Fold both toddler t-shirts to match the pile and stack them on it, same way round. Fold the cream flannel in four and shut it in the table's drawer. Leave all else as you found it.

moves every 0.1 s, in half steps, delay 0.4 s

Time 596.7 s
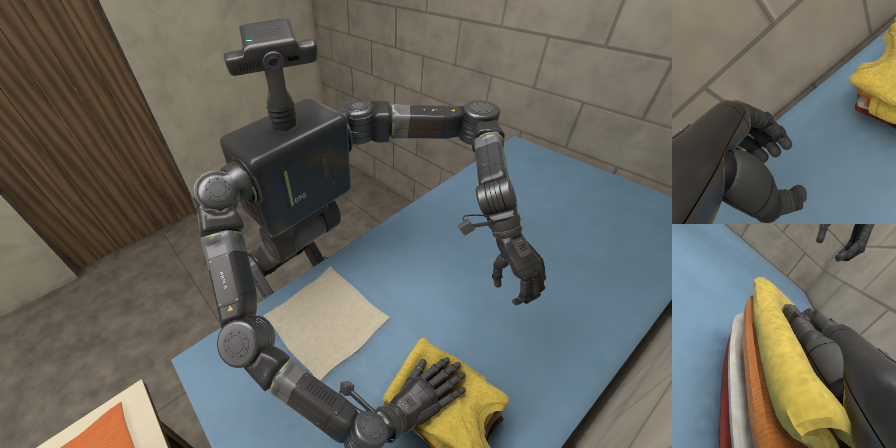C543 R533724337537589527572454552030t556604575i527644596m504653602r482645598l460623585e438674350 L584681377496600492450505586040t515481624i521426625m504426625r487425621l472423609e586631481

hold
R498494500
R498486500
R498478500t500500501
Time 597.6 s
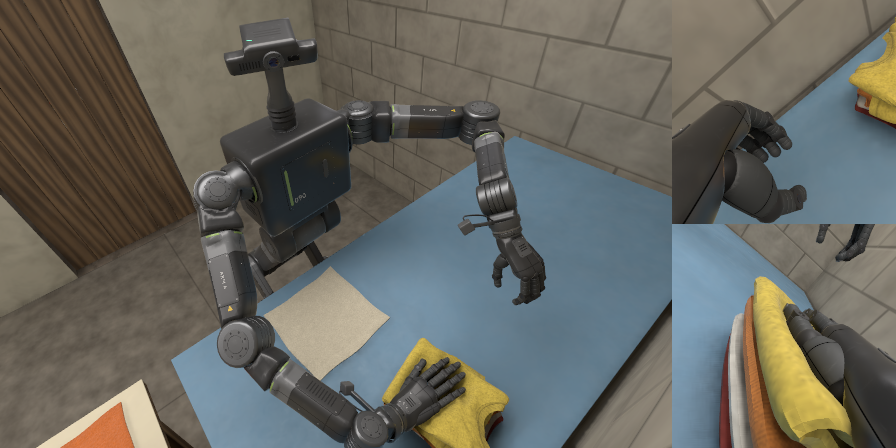C543 R533722337537589527572454552030t556604574i527643597m504653602r482645598l460623585e437674349 L584681377496600492450505586040t515481624i521426625m504426625r487425621l472423609e586631481

R498460500
R498460502
R498458502
R498462500e492484488
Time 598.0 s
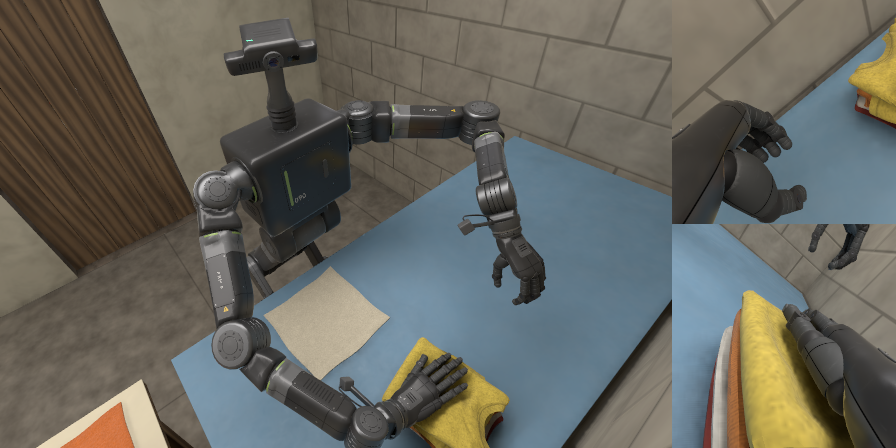C543 R533715337536589527572455552029t555604575i527643597m504653602r482645598l460623585e435672347 L584681377496600492450505586040t515481624i521426625m504426625r487425621l472423609e586631481

R498462500e494482488
R500464502e496484490
R500466502
R498472502
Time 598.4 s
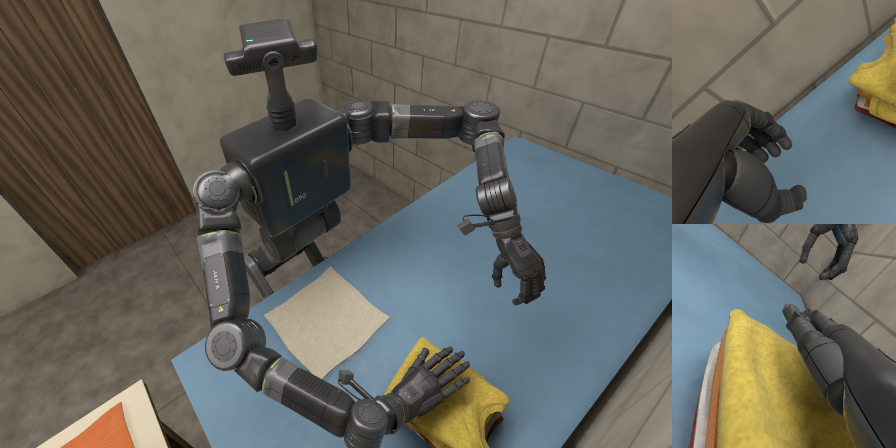C543 R533709337536589527572455552029t555604575i527643597m504653602r482645598l460623585e433669345 L584681377496600492450505586040t515481624i521426625m504426625r487425621l472423609e586631481

R498476500
R498480500
R498486502
hold
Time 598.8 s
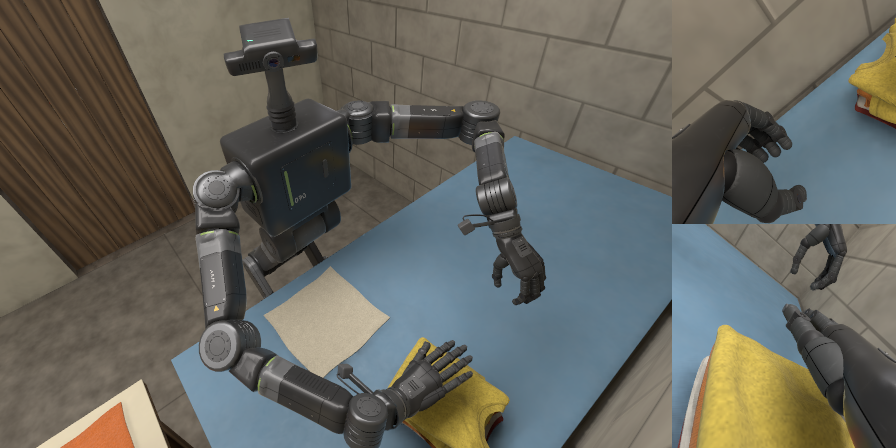C543 R533702337536589527572455552029t555604575i527643597m504653602r482645598l460623585e432666344 L584681377496600492450505586040t515481624i521426625m504426625r487425621l472423609e586631481

hold
hold
R498496500500502500500 Lt500495500i500504500m500505500r500505500l501505500
R498494500500504502500
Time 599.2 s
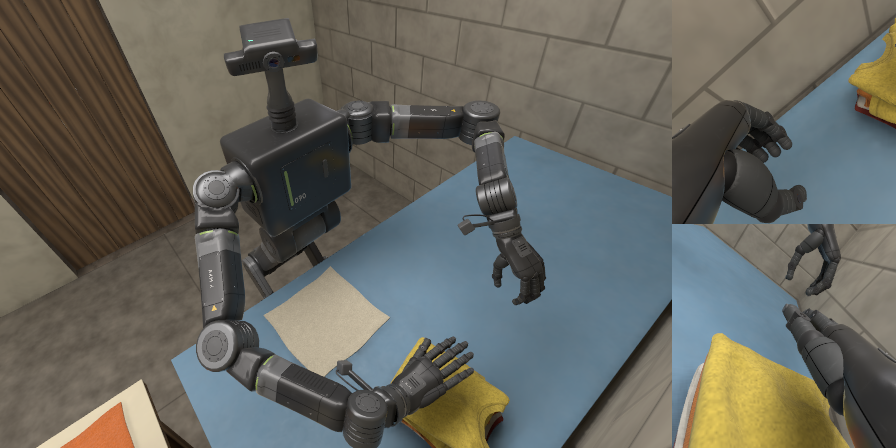C543 R533699337536589527572455552029t555604575i527643597m504653602r482645598l460623585e431666343 L584681377496600492450505586040t515481624i521426625m504426625r487425621l472423609e586631481

R498492502500506502500 L496496500t500495500i500504500l500504500
R498492502498508502500 L494498500500500498500i500501500m500501500
R498492502498508502500 L494498500t500492499i500504500m500502500
R496490500498508502500 L494498500502498498500t499500500i499500500m500501500
R498490502500510502500 L494498500t500495499i500503499m500502499
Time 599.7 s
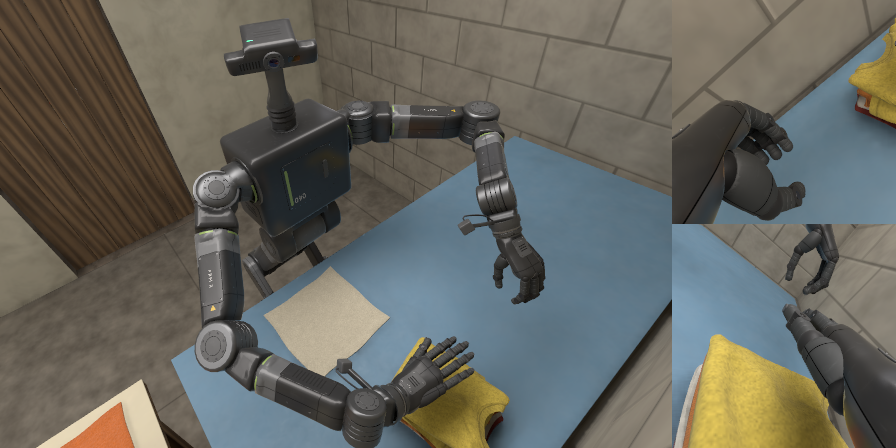C543 R533698337536590526574456551029t555604575i527643597m504653602r482645598l460623585e431665343 L584681377496600492450505586031t515476624i521430625m504431625r487430621l473428609e586631481

R498490502500510502500 L492498500t500503501i500499500m500499500
R496490500498510502500 L494498500
R496488500498510502500 L494498500
R496486502498512504500 L494498500500498500500
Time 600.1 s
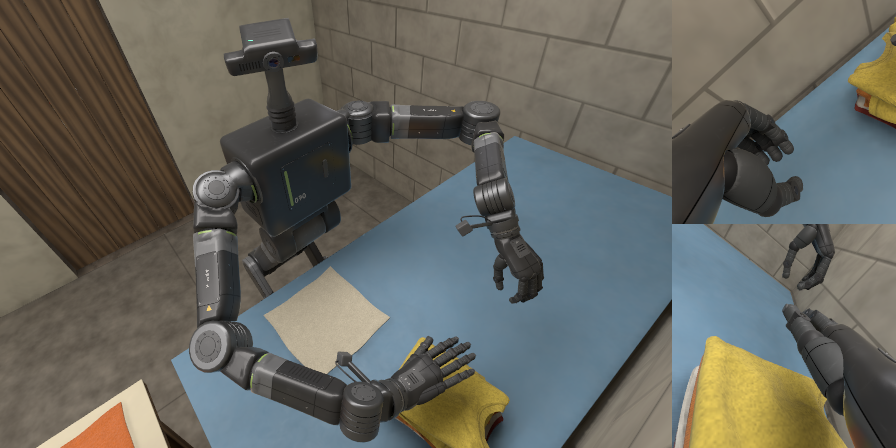C543 R533697337536590523578457547029t555604575i527643597m504653602r482645598l460623585e428665342 L583681377497600493449505586026t515473624i521432625m504432625r488430621l472428609e585631480

R496488502498514504500 L492498500
R496488502498512504500 L492498498500498498500
R496488500498512504500 L492498498
R496486500498514504500 L492500500
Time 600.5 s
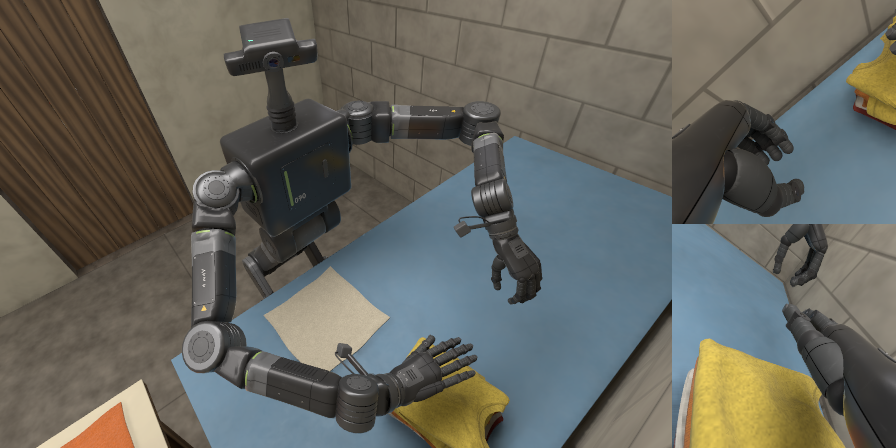C543 R533695336535591520582460541029t555604575i527643597m504653602r482645598l460623585e425664341 L582681377497600493449504586028t515475625i521431625m504431625r488430621l472428609e585631479

R496488500498514504500 L492500500502498500500
R496488500498514504500e488480490 L492500500
R496486500498514504500 L492498498500498498500
R494486502498514504500 L492498498
